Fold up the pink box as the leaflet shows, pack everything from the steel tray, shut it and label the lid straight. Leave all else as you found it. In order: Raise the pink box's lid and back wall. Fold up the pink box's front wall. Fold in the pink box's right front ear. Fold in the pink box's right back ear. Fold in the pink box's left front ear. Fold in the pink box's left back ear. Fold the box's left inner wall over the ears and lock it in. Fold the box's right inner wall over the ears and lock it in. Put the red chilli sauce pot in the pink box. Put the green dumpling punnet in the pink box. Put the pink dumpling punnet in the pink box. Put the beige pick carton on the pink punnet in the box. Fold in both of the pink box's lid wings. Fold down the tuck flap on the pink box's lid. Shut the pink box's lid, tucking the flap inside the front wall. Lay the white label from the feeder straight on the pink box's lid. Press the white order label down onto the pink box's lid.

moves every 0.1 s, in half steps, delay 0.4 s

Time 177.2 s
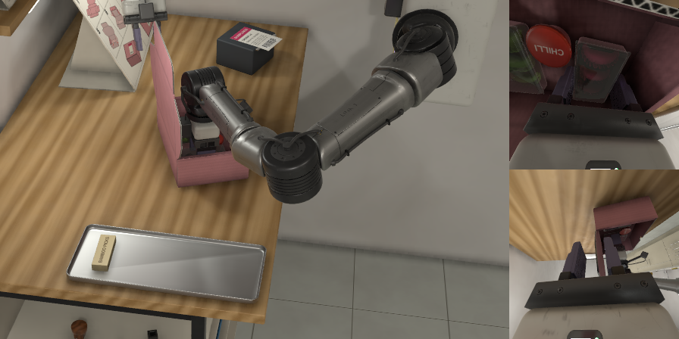C537 R452741674514589457596497526032e519703731 L486776618500600500527500404058e529727549

hold
hold
hold
L501500499
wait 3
L499500499500500500510
L499500499500500500509
hold
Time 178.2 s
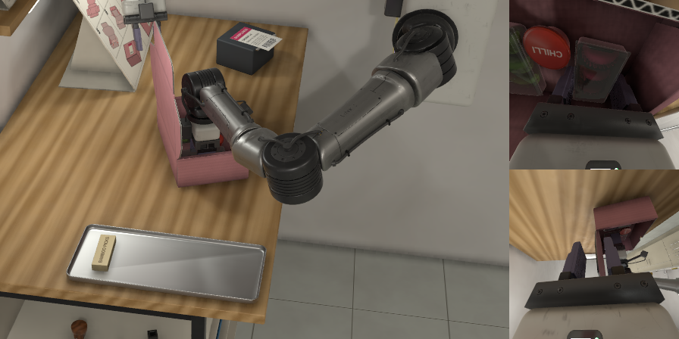C537 R452741674514589457596497526032e519703731 L486776618500600500527500404058e530728549

hold
hold
hold
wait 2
L501486501
L501450501e494474497
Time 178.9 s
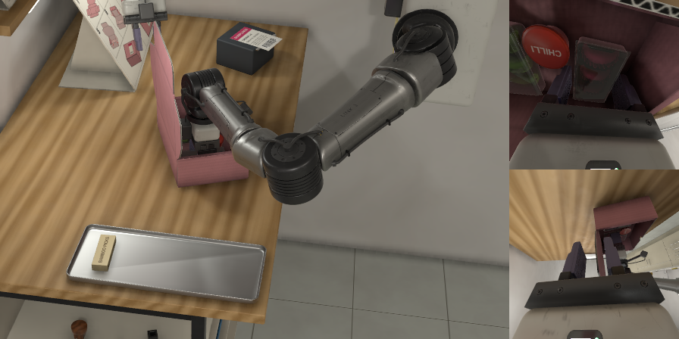C537 R452741674514589457596497526032e519703731 L486776618500600500527500404067e530728549

L500416497500502500500e493458493
L502402487500508500500
L510412472500524500500
L524442443500550500500
L535472419499574499500
L540494404499584499500
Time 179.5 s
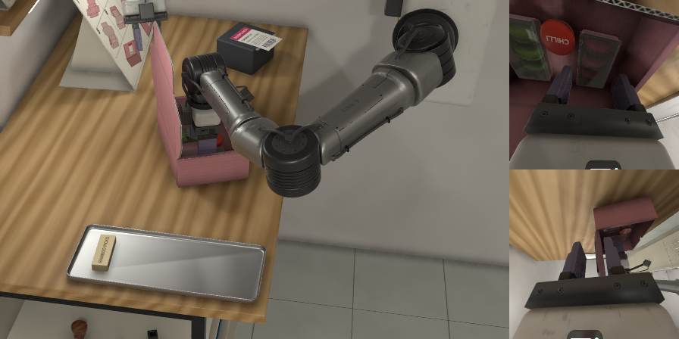C537 R452741674514589457596497526032e519702731 L486767618500600500527500404067e529723548

L540502404500586500500
L538504405500586500500
L530504405499586499500
L510508401499584499500
L483510402500578500500
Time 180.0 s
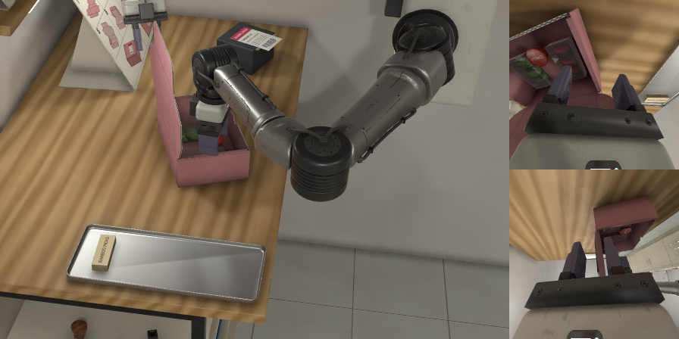C537 R452741674514589457596497526032e519703731 L493754600500600500471500404067e540715536

L447516413500562500500
L417520427499548501500
L399522437499536501500
L394520443499530501500e441512530
L394520443499528501500
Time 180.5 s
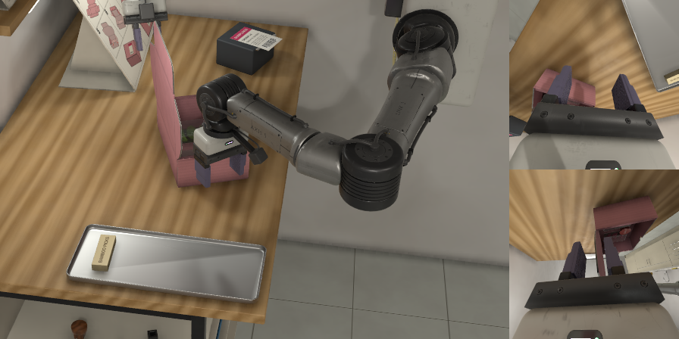C537 R452741674514589457596497526032e519703731 L496756574500600501414500448067e560710525

L394520443499528501500
L395524444499528501500
L398522447499528501500
L406520450499526501500
L413518455499522501500
